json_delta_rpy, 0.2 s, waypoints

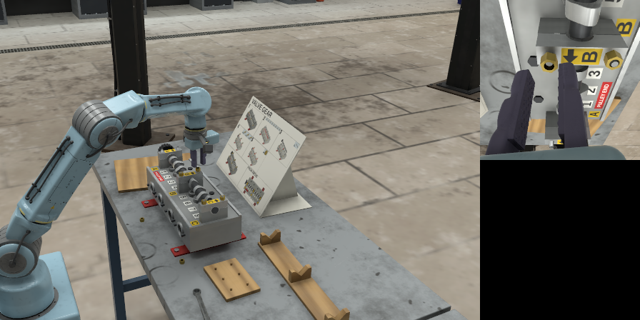R 599 85 202, -1 0 -100, -97 -25 1, 22. Base. Camera 83 -1295 922, 39 81 -43, 90 -43 1

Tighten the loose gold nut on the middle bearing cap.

{"arm": {"position": {"x": 1.9, "y": -0.4, "z": -13.4}}}
